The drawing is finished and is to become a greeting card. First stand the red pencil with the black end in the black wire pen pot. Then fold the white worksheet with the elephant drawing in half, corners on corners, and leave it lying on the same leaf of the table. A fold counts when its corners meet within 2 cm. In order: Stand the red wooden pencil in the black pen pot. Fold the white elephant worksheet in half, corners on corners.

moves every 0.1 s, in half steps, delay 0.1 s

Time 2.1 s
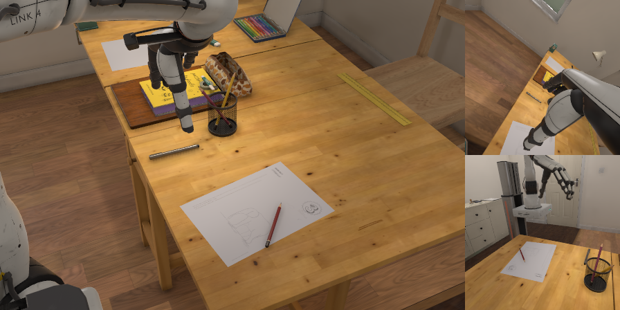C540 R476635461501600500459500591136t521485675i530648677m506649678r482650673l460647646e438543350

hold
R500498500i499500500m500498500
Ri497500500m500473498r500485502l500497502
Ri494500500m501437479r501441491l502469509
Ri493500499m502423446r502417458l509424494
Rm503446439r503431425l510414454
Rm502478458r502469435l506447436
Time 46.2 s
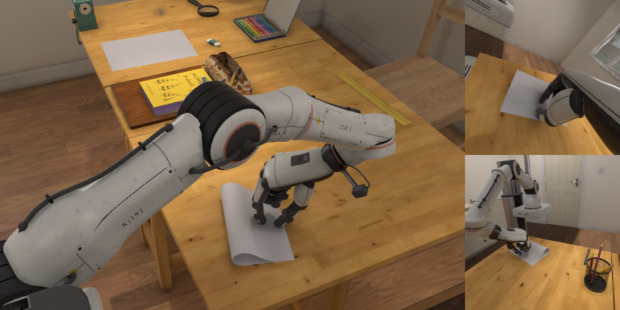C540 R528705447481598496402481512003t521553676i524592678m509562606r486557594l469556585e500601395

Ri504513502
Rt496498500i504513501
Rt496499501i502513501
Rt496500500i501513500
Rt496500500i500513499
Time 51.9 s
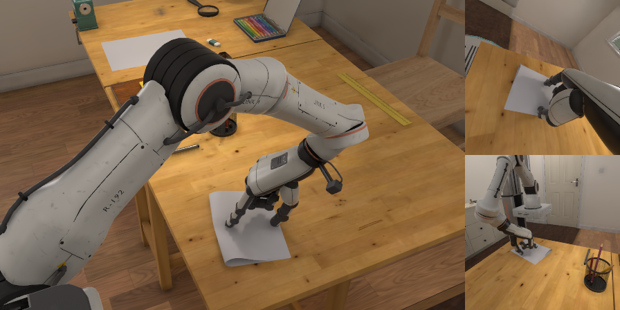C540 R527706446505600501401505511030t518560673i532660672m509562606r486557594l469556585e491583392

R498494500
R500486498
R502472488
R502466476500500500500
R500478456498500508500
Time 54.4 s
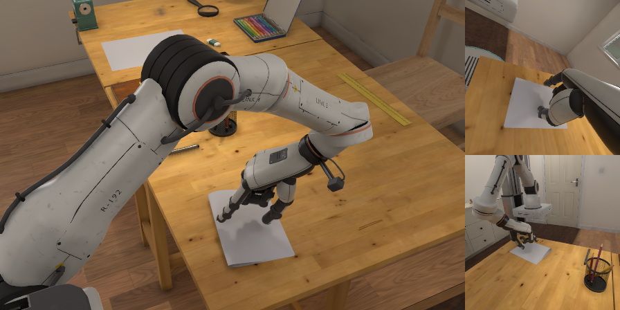C540 R522700445496600499401496512028t518561673i532659673m509562606r486557594l469556585e491581390

R485508578500500506500
R488516554
R492526528502500496500
R496522506506500488500
R496512498506500482500
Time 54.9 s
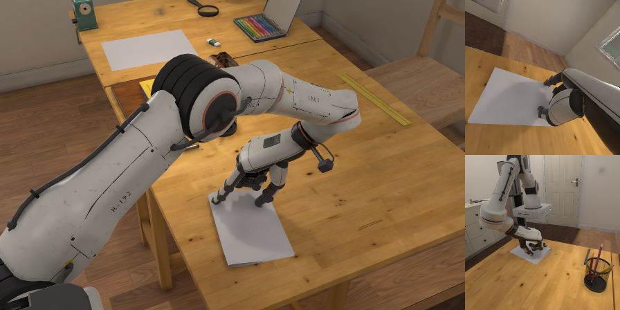C540 R519705460494600498401494511028t518561673i532659673m509562606r486557594l469556585e492593400

R494502498506500482500
R494500498504500484500
R498498498502500490500
R498498498502500496500
hold
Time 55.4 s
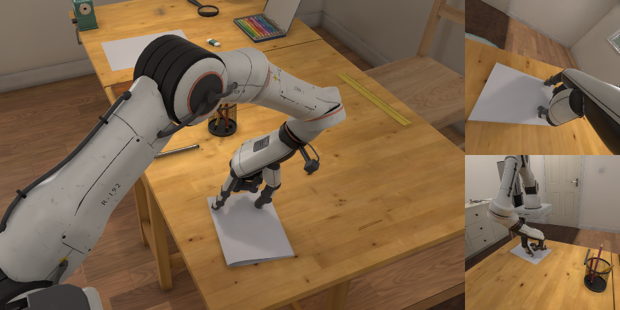C540 R519706460506600501401506512029t518561673i532660672m509562606r486557594l469556585e487585398

hold
hold
R500490500500500500500
R500476500500500502500
R500458500
R500442498
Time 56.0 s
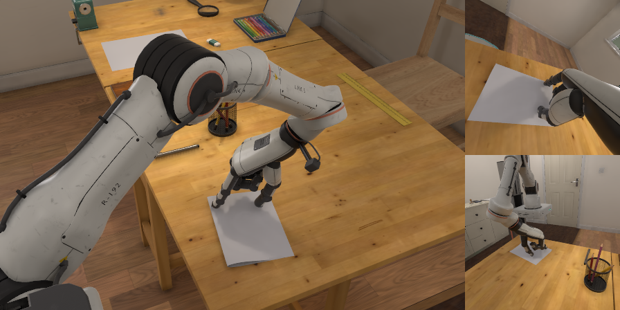C540 R519704460505600501401505512028t518561673i532659673m509562606r486557594l469556585e487584398

R500424498
R498410498
R498410500
R500418500
R500438500
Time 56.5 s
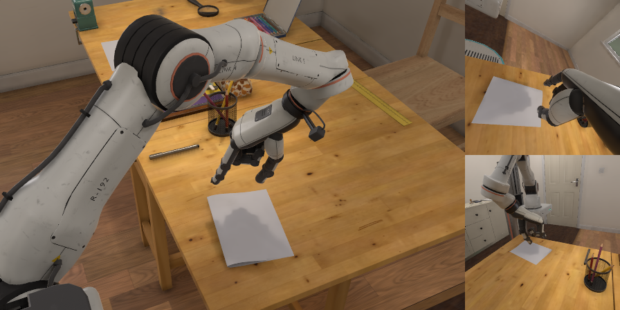C540 R519683460506600502401505512028t518561673i532659673m509562606r486557594l469556585e483575393

R498456498
R498478498
hold
hold
hold
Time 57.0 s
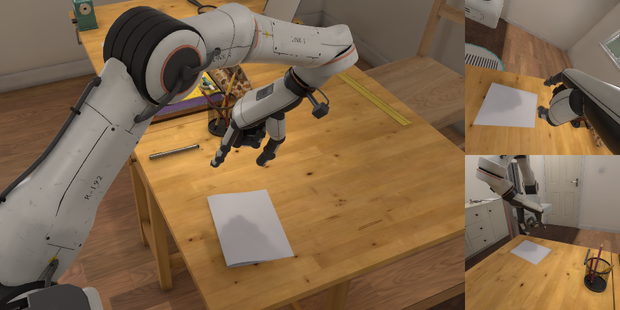C540 R519673460505600501401505512028t518561673i532659673m509562606r486557594l469556585e481572391

hold
hold
hold
hold
hold
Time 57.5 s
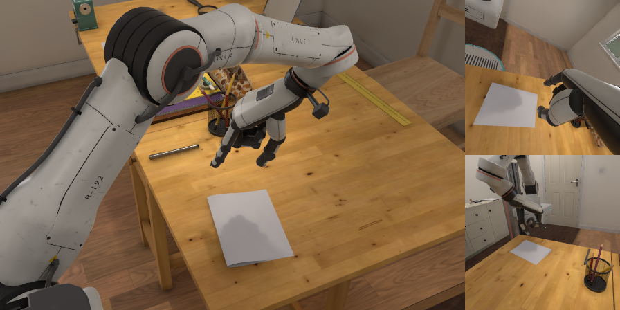C540 R519673460505600501401505512028t518561673i532659673m509562606r486557594l469556585e481573392

hold
hold
hold
hold
hold
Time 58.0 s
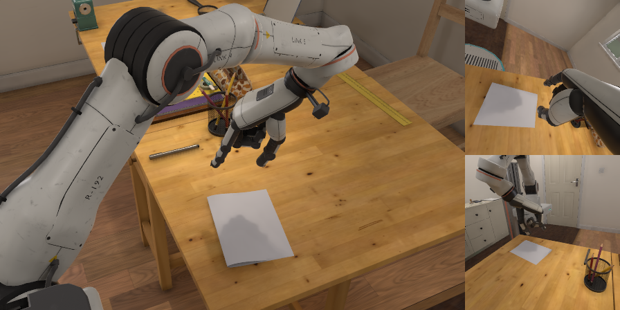C540 R519674460505600501401505512028t518561673i532659673m509562606r486557594l469556585e481573392

done
